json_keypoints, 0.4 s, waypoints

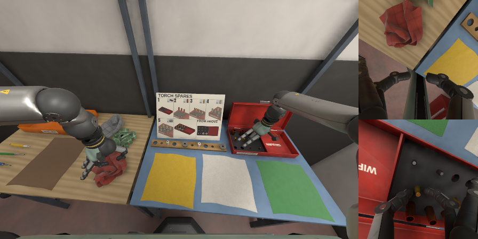R 581 -467 43, -2 7 -100, -36 93 8, 24, tips 0 -21 145, 23 103 129, 0 20 146, -23 103 129. L 362 274 194, 0 1 -100, 44 -90 -1, 28, tips 0 24 129, 23 -102 129, 0 -22 131, -23 -103 129. Base. Head 0 45. Camera 136 -1 671, 70 0 -71, 0 -100 0
{"right": {"points": [583.3, -475.9, 162.4, 588.7, -487.6, 41.1, 572.9, -446.8, 44.4], "thumb": [0.0, -21.2, 145.2], "index": [23.0, 102.7, 129.1], "middle": [0.0, 20.4, 146.5], "ring": [-23.0, 102.5, 129.3]}, "left": {"points": [361.8, 272.6, 313.8, 372.2, 252.1, 193.6, 351.0, 295.3, 194.0], "thumb": [0.0, 24.0, 128.7], "index": [23.0, -102.3, 129.4], "middle": [0.0, -21.9, 131.0], "ring": [-23.0, -102.7, 129.0]}, "base": [0.0, 0.0, 0.000], "head": [0.000, 0.785]}

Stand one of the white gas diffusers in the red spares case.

{"right": {"points": [583.6, -476.4, 172.2, 589.9, -490.3, 50.8, 572.3, -445.1, 54.4], "thumb": [0.0, -24.2, 145.2], "index": [23.0, 101.9, 129.7], "middle": [0.0, 22.4, 146.5], "ring": [-23.0, 102.6, 129.6]}, "left": {"points": [361.9, 272.7, 313.8, 372.3, 252.1, 193.6, 351.1, 295.4, 194.0], "thumb": [0.0, 24.6, 129.5], "index": [23.0, -102.2, 129.5], "middle": [0.0, -21.8, 131.0], "ring": [-23.0, -103.0, 129.4]}}
